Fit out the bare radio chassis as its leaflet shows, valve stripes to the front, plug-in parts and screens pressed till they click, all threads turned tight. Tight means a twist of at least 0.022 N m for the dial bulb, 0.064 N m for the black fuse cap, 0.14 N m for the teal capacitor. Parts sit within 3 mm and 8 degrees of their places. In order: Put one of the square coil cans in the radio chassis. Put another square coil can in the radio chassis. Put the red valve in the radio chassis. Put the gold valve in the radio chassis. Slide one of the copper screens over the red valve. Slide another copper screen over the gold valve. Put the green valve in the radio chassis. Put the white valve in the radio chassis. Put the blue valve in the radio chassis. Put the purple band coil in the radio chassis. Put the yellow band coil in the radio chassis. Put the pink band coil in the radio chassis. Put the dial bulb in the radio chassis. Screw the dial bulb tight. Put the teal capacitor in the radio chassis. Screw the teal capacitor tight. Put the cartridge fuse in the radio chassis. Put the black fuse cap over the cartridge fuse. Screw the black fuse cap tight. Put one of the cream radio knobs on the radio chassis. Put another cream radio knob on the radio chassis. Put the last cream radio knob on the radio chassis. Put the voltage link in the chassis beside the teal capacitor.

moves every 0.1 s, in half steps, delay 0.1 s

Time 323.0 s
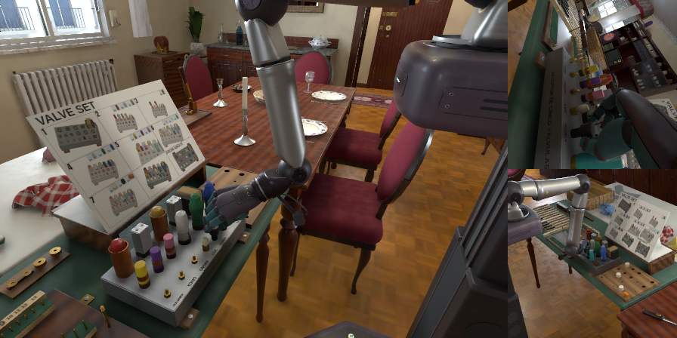C528 R480617379447582523428470438012t515528625i515564626m507544574r490540566l479539559e506497398

R498498489502620501500t502515496i502486496m500500497r500500497l501501497
R495498489501632498500t503515496m500500497r500500497
R491498492501638498500m500500497r500500497l500500498e521588490
R489498495501640498500m500500497r499500497l500500498e522594481
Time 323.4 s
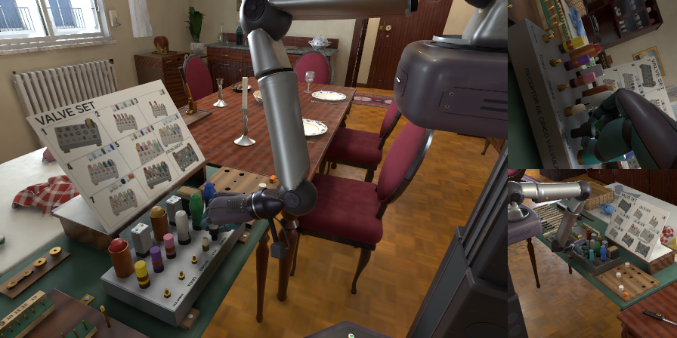C528 R480617378468581549405469490011t514528624i515564625m507544570r491540562l479540555e508505399

R489498498501628498500e521588473
R491498499499608497500t504516496m500500497r500501497l500501498
R494498498500576500500
R498498499500542500500m500500497l500501498
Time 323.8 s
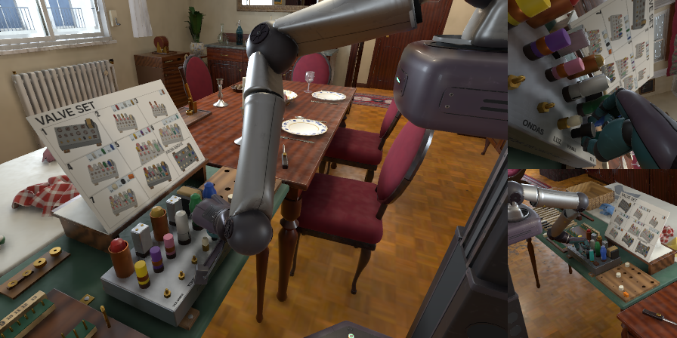C528 R479617378510581557422470555010t514528624i515564625m507544566r490540558l479540553e511519395

Rm500501498r499501499
hold
hold
R504498498501478503500t503510497i502489497r500501499
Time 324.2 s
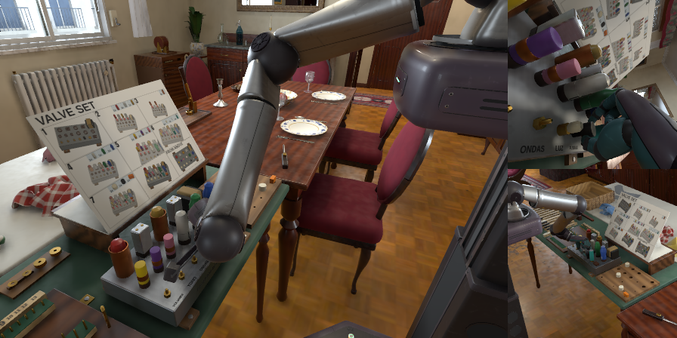C528 R480617378521581554434471569010t514530624i515565626m507545563r490541557l478541551e512522393

R508498498501452503500t501503499i501496499r501500500
R514498497501414503500t500499500i500501500e489448527
R517498500500386500500t500497500i500503500r500499500e486428532
R521498502500368500500t500495500i500504500r499500500e484416530
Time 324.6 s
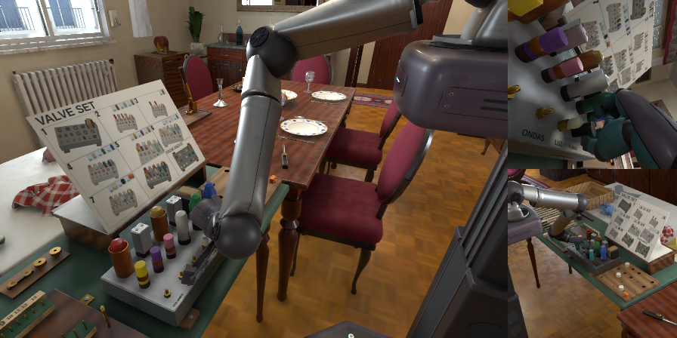C528 R480617378508581558421470553012t515528624i515566626m507545563r491541556l478541551e511518395

R522498507500362500500t500495500i500504500m500499505r499500503l501498502
R519500511500360500500i500502500m500500506r500499504l500498505
R515500513499364497500t500499500m500500506r500499507l500499504
R512500511499382497500m499500506l500500502
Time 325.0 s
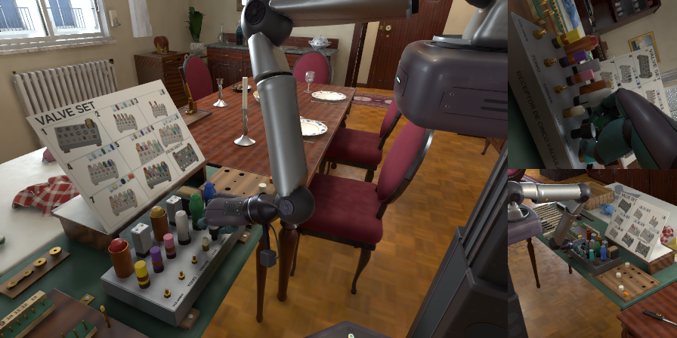C528 R480617378465581548406469484019t515523624i515570626m507544567r490541559l479540553e508505399

R508498510499406497500t500501500m499499505r500500504l500500502
R506500506499440497500m500500502
Rm500500501r500500502l500500502
Rm500500501
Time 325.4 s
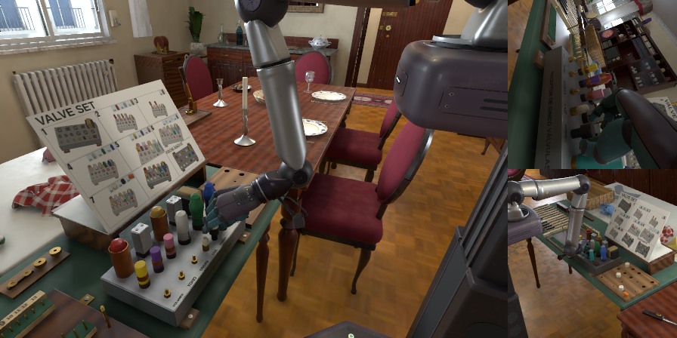C528 R481617379446581521430470435019t515524624i516571626m506544573r490540565l478539557e506497397

R502498501l501500502
hold
hold
Rt500505500i499494499l500500501
R502498501499502502500
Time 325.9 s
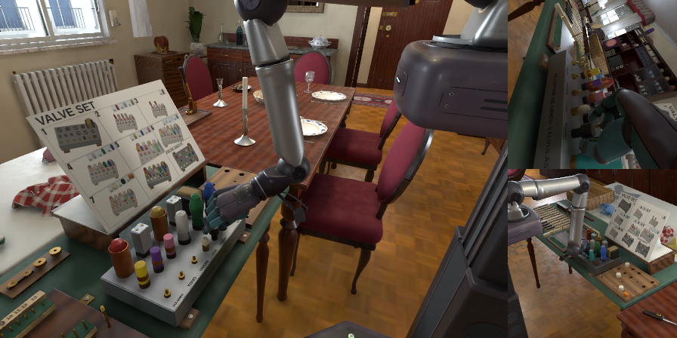C528 R481617379445582518433471431018t515524624i516571626m506544574r490540566l479539559e505496397

R503498499499504502500t500504500i500494500
R501498498500510500500t500499500i500496500
R502500497500526500500t501505499i501496499r500500499
R501500496500550500500t501511497i501492497m500500497r500500497l500500498
